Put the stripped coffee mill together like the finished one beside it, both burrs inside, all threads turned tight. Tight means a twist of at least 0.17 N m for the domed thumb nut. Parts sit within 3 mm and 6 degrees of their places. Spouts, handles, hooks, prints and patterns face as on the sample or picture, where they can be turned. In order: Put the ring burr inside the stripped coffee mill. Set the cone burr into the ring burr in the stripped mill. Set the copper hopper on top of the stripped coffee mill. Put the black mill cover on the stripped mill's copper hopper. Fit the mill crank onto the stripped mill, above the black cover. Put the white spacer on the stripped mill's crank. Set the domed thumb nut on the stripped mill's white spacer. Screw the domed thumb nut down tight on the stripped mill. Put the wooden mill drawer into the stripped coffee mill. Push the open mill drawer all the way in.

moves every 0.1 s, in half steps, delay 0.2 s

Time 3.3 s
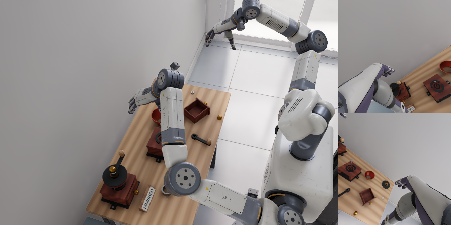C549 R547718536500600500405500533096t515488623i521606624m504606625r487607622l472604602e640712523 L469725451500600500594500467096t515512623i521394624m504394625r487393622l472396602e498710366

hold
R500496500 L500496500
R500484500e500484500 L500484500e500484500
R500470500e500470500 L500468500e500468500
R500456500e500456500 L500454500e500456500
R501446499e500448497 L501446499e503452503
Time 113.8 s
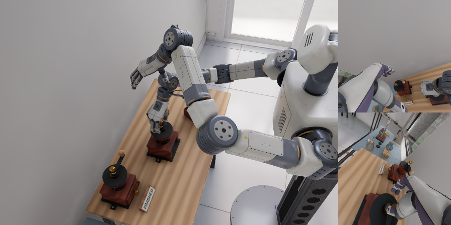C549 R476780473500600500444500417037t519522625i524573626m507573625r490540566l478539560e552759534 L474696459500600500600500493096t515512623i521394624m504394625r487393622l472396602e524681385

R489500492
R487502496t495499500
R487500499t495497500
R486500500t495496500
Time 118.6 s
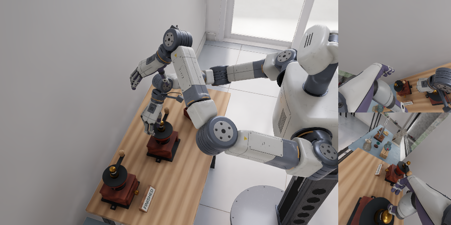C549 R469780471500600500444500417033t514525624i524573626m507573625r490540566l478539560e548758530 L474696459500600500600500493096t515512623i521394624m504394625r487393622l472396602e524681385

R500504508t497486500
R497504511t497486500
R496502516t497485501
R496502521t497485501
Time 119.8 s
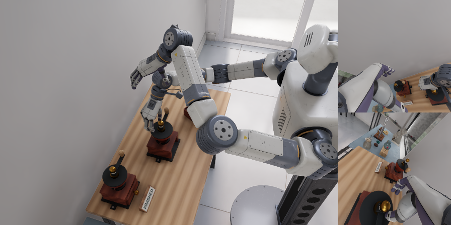C549 R469781476500600500444500417051t514507625i524573626m507573625r490540566l478539560e550757532 L474696459500600500600500493096t515512623i521394624m504394625r487393622l472396602e524681385

R511500506t502513499
R513500501t502511499
R513500498t503509499
R513498496t504508499
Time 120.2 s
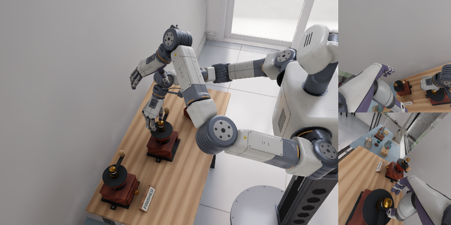C549 R471781478500600500444500417041t513517625i524573626m507573625r490540566l478539560e551758534 L474696459500600500600500493096t515512623i521394624m504394625r487393622l472396602e524681385

R513498493
R513498490t505507499
R511500489t506507500
R510500484t507508500
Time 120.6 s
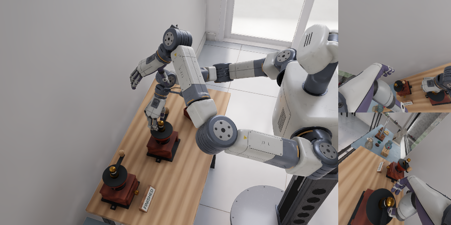C549 R473781478500600501444500417039t511519624i524573626m507573625r490540566l478539560e553759535 L474696459500600500600500493096t515512623i521394624m504394625r487393622l472396602e524681385

R508500483t508508499
R507500482t508510499
R503498480
R498498482t502510499
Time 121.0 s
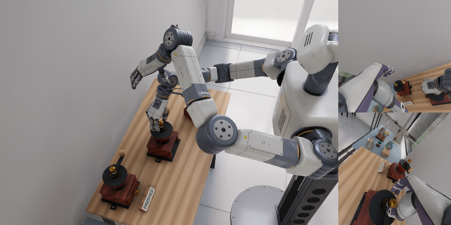C549 R475781476500600500444500417040t517518625i524573626m507573625r490540566l478539560e553759535 L474696459500600500600500493096t515512623i521394624m504394625r487393622l472396602e524681385

R496500487t499507499
R494500489t497503499
R493500490t496500500
R493500490t495499500
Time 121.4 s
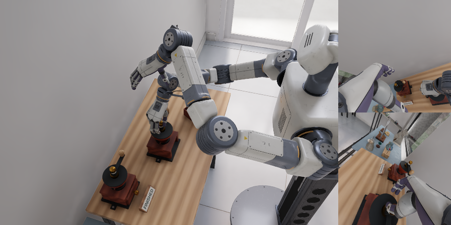C549 R475781473500600500444500417031t521527624i524573626m507573625r490540566l478539560e552760534 L474696459500600500600500493096t515512623i521394624m504394625r487393622l472396602e524681385

R490500493t494497500
R489500494t494496500
R486502497t493496500
R486502500t493496500
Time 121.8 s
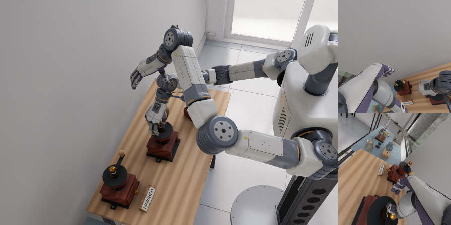C549 R474781471500600500444500417033t519525624i524573626m507573625r490540566l478539560e551759532 L474696459500600500600500493096t515512623i521394624m504394625r487393622l472396602e524681385

R484502504t492497500
R483502506t491497500
R482502510t489497500
R482502513t487498500
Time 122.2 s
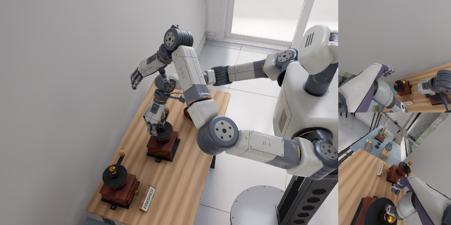C549 R472780470500600500443500418037t521522624i524573626m507573625r490540566l478539560e549759530 L474696459500600500600500493096t515512623i521394624m504394625r487393622l472396602e524681385

R501502501500500500500t485498500
Rt483497499
Rt490494500
hold
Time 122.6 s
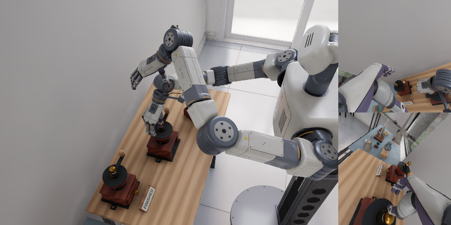C549 R472780469501600500443500418034t511524624i524573626m507573625r490540566l478539560e549758530 L474696459500600500600500493096t515512623i521394624m504394625r487393622l472396602e524681385

Rt495492500
Rt497492500
R492502506t498491500
R482504502t499490500
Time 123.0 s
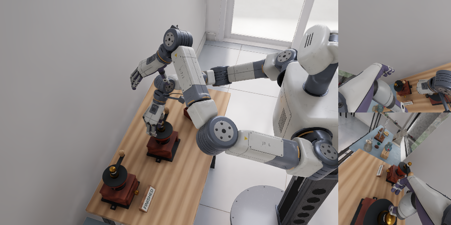C549 R472780469500600500443500418034t510524624i524573626m507573625r490540566l478539560e549758530 L474696459500600500600500493096t515512623i521394624m504394625r487393622l472396602e524681385

R489504497
R516504496t498492500
R535502504t499494501
R544502518t502495501
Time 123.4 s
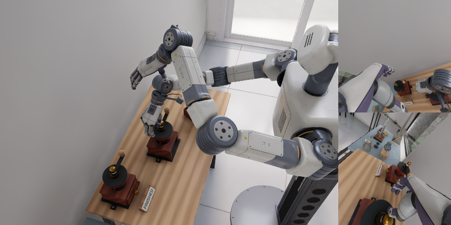C549 R471781468500600500443500418039t510519624i524573626m507573625r490540566l478539560e548758529 L474696459500600500600500493096t515512623i521394624m504394625r487393622l472396602e524681385

R539502532t503493501
R526500542t502493501
R509500545t502502500
R492502543t502505500
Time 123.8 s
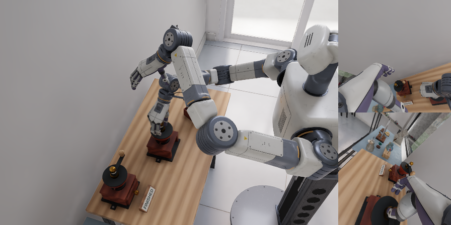C549 R478781472500600500443500418043t512515625i524573626m507573625r490540566l478539560e553760533 L474696459500600500600500493096t515512623i521394624m504394625r487393622l472396602e524681385

R485504533t501505500
R486504520t501503500
R494504509
R497502503
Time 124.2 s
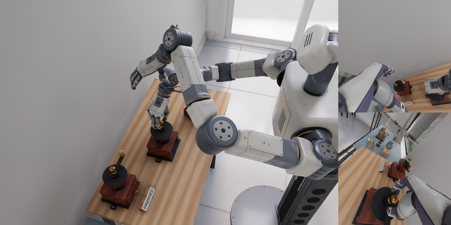C549 R476781480501600500443500418039t514519625i524573626m507573625r490540566l478539560e555760538 L474696459500600500600500493096t515512623i521394624m504394625r487393622l472396602e524681385

hold
hold
hold
R501500496500500503500t500506500i500494500m500495500
R503498491
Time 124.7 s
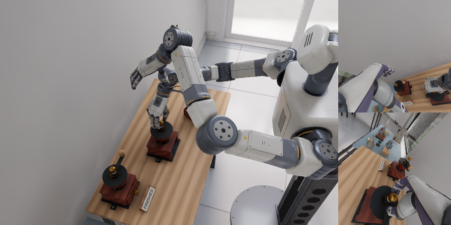C549 R475782481501600500443500418038t515520625i524573626m507573625r490540566l478539560e555759538 L474696459500600500600500493096t515512623i521394624m504394625r487393622l472396602e524681385

Rt500506500i500494500m500495500
Rt500505500i500494500m500495500
Rt500505500i500494500m500495500
Rt500505500i500493500m500495500
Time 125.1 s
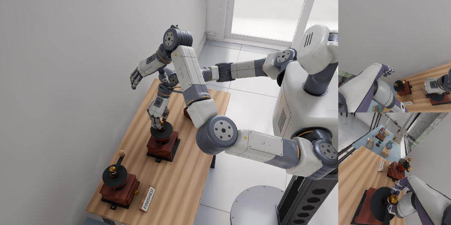C549 R476781480499600500443500418026t515526625i524567626m507568625r490540566l478539560e555760537 L474696459500600500600500493096t515512623i521394624m504394625r487393622l472396602e524681385

Rt500505499i499496499m500498499
Rt501516495i498492497m499494497r500501498l501501498
Rt503526490i498488495m499489495r500500497
Rt503529489i498486495m499487495r500500497l501500497
Ri498484495m500486495r500500497l501500497
